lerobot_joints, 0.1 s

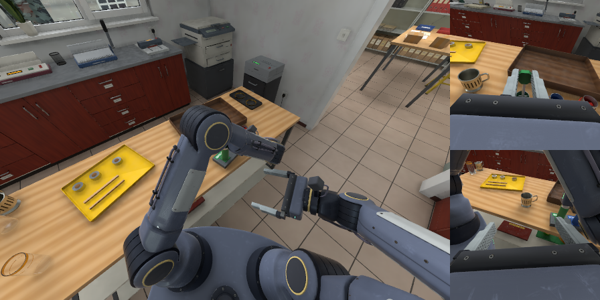R joints 5 -14 -7 148 63 55 43, 270 -76 241, 31 88 -36, 95 -29 12, 110. L joints -40 59 3 88 -84 101 137, 518 71 201, 50 83 -24, 86 -51 0, 23. Torso joints 438. Base. Camera 47 10 686, 62 9 -78, 15 -99 0
{"right_j1.pos": 5.2, "right_j2.pos": -14.2, "right_j3.pos": -7.2, "right_j4.pos": 147.8, "right_j5.pos": 63.1, "right_j6.pos": 55.1, "right_j7.pos": 43.1, "right_grip.pos": 100, "left_j1.pos": -39.8, "left_j2.pos": 58.6, "left_j3.pos": 2.5, "left_j4.pos": 87.7, "left_j5.pos": -83.8, "left_j6.pos": 100.9, "left_j7.pos": 137.0, "left_grip.pos": 21, "t1.pos": 437.6, "forward.pos": 0.0, "left.pos": 0.0, "turn_left.pos": 0.0}

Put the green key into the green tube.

{"right_j1.pos": 5.2, "right_j2.pos": -14.3, "right_j3.pos": -7.1, "right_j4.pos": 147.7, "right_j5.pos": 63.1, "right_j6.pos": 55.1, "right_j7.pos": 43.2, "right_grip.pos": 100, "left_j1.pos": -39.9, "left_j2.pos": 61.6, "left_j3.pos": 1.0, "left_j4.pos": 87.9, "left_j5.pos": -83.1, "left_j6.pos": 99.1, "left_j7.pos": 140.0, "left_grip.pos": 0, "t1.pos": 437.3, "forward.pos": 0.0, "left.pos": 0.1, "turn_left.pos": 0.0}
